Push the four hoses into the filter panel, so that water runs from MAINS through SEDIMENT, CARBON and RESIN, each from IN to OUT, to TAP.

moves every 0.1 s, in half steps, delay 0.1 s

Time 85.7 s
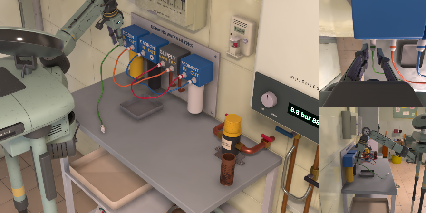C533 R457739763516596525564509424028e400723683

R483490452506526508500
R482498445508532509500
R483502436509536511500
R483504436508538509500e434506477
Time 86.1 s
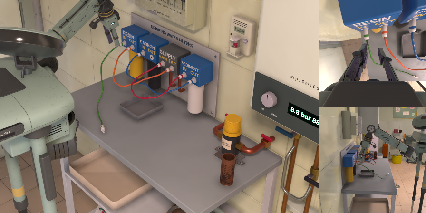C533 R454737755516595527550516415030e391724680

R485508436506538508500e444506480
R485512436504538507500e446514480
R488516439504538507500e453520485
R489518441504538507500e456522485
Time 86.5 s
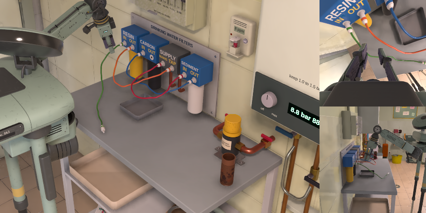C533 R451738741518594528525524406030e378726676

R491520440502540506500e459524485
R491520440502540506500
R491522440501540504500
R491524440501538504500e466530487
